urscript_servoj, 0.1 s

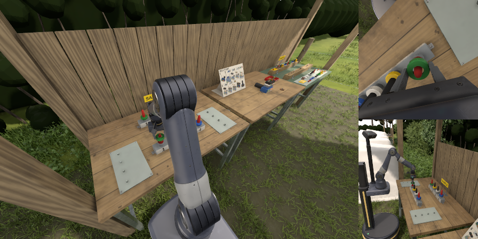R joints 8 34 90 0 57 -168, 497 -62 984, -1 0 -100, 34 94 0, 55. Torso joints 546. Base. Camera 11 108 1579, 62 -41 -67, -55 -84 0
servoj([0.1412, 0.5961, 1.5639, 0.0011, 0.9870, -2.9324])
rq_move(128)
set_torso([0.546])
set_base([0.000, 0.000, 0.0000])

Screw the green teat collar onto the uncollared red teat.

servoj([0.1415, 0.6323, 1.5857, 0.0013, 0.9269, -2.9327])
rq_move(147)
